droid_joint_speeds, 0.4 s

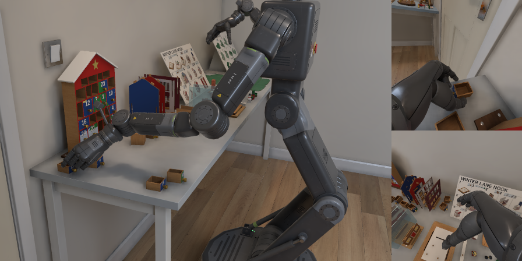R joints 3 61 34 99 90 -89 11, 382 -461 338, 0 50 -86, 100 0 0, 96, tips 15 -12 123, 21 106 124, 4 106 125, -13 107 122, -28 104 102. L joints 24 31 -23 66 -16 -52 133, 592 467 39, 72 -3 -69, -4 -100 0, 30, tips 15 -14 125, 15 -76 126, 6 -43 74, -10 -40 66, -22 -39 59. Torso joints 375. Base. Camera -179 1388 587, 32 -88 -35, -94 -35 3

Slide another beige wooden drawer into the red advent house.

[0.00, 0.00, 0.00, 0.00, 0.00, 0.00, 0.00, 0.00, 0.000, 0.000, 0.000, 0.000, 0.000, 0.000, 0.000, 0.000, 0.000, 0.000, 0.000, 0.000, 0.000, 0.000, 0.000, 0.02, -0.05, -0.01, -0.13, -0.09, 0.08, 0.05, 0.80, 0.000, -0.014, 0.000, 0.000, 0.020, 0.000, 0.000, 0.000, 0.000, 0.000, 0.000, 0.000, 0.000, 0.000, 0.000, 0.000, 0.000, 0.000, 0.000]
